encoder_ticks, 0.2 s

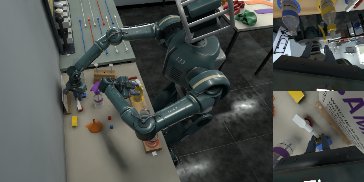R joints 86 12 -126 43 -61 59 144, 618 -166 48, 5 7 -100, 86 -51 1, 19. L joints 80 16 -93 88 -44 92 -123, 290 -19 216, -81 -17 -56, -6 -93 36, 40. Torso joints 402. Base. Camera 519 663 1087, -20 -60 -78, -96 26 4
3029,2188,610,2535,1359,2714,3689,19,2963,2228,995,3044,1549,3093,643,40,402,0,0,2048

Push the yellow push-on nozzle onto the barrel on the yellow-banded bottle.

3028,2188,609,2535,1358,2713,3689,0,3011,2186,1027,3114,1447,3044,590,40,402,0,0,2048
